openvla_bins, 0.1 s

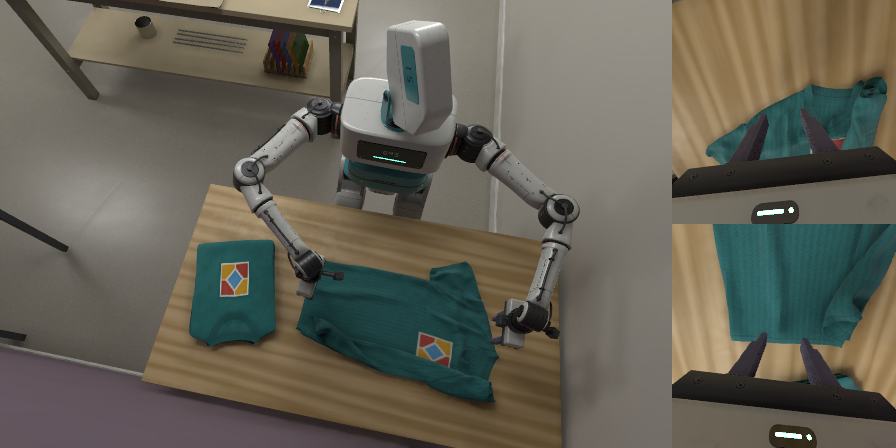R -74 209 1335, 0 39 92, -33 87 -37, 61. L 501 334 1266, 0 38 92, -25 90 -37, 59. Base. Camera 1384, 0 -39 -92

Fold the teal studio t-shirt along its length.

128 131 137 128 127 124 121 126 134 138 128 129 130 117 128 128 128
